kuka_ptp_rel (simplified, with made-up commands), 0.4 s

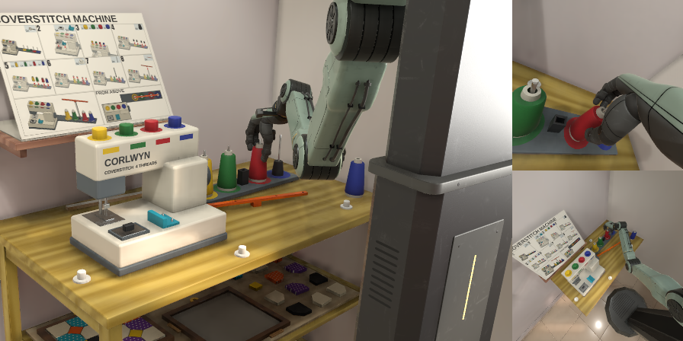R joints 32 35 74 16 -65 -20, 752 -331 112, 17 -3 -99, 96 -21 17, 57, tips 19 18 149, 31 94 150, 8 94 150, -13 48 78. Torso joints 594. Base. Camera -598 759 615, 74 -60 -31, -61 -79 6

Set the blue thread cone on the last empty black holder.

PTP_REL {A1 0.01, A2 0.30, A3 0.94, A4 -0.14, A5 -1.18, A6 0.36}
GRIP(56.6)
